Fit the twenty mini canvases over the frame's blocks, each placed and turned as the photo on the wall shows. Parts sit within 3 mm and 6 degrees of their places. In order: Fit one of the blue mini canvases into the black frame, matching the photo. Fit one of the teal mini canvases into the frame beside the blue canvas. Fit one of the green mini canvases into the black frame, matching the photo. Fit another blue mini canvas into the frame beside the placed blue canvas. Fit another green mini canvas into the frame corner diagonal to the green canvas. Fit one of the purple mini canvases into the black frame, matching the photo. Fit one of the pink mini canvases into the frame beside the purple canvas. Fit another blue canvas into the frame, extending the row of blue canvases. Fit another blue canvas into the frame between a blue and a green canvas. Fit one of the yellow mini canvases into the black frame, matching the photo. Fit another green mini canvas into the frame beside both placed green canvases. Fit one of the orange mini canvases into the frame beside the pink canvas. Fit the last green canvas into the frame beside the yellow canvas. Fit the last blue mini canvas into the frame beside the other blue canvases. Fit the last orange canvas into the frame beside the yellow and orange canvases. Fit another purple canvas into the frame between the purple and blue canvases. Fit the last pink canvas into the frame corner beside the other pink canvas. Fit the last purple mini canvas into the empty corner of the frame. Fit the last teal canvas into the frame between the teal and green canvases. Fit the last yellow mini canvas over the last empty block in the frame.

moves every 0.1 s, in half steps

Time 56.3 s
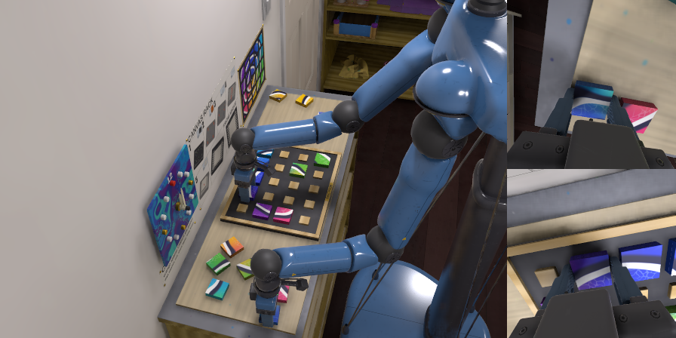C544 R477817543500600500529500596057e555750555 L492820434500600500517500599051e568774457

R502490500 L500490500500500500494
R500482500 L500480500
R500476500 L500472500
R502476502500498500511 L501470504500502500500
R510482522500494500500 L503472525500510500500
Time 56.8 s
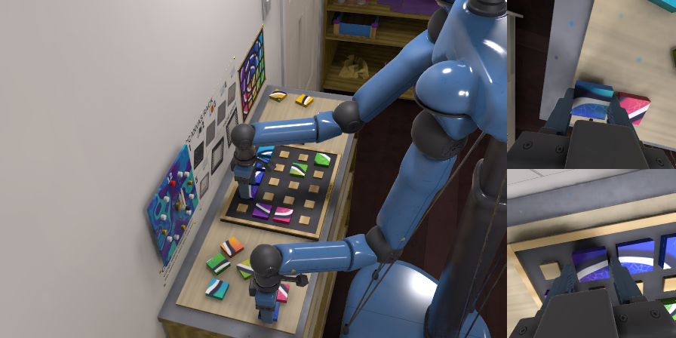C544 R477812543500600500528500596057e556751555 L492814435500600499517501598050e567774456

R521490547500488500500 L506476552500518500500
R533496576500480500500 L507484585500530500500
R543498599500472500500 L508492610502538500500
R547500608500470500500 L510496620502542500500
R548500606500470498500 L510498619500542500500
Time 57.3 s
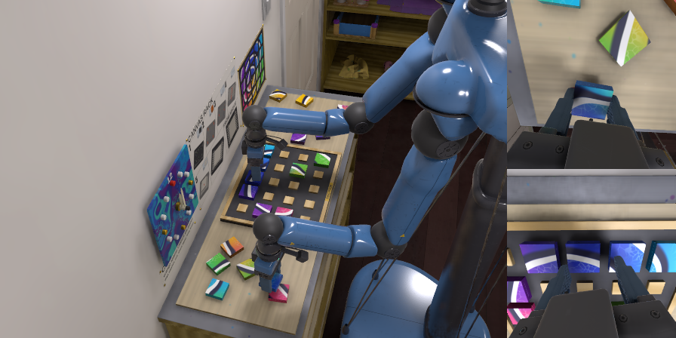C544 R486811565499600500508500600068e566760565 L494811458500600499545501589050e571775461

R546500605500470498500 L508500618500542500500
R544500603500470500500 L508502618502542498500
R546500603500470500500 L508502618502542498500
R546500605502472500500 L508500620502544500500
R545500607502472498500 L508498620502544500500
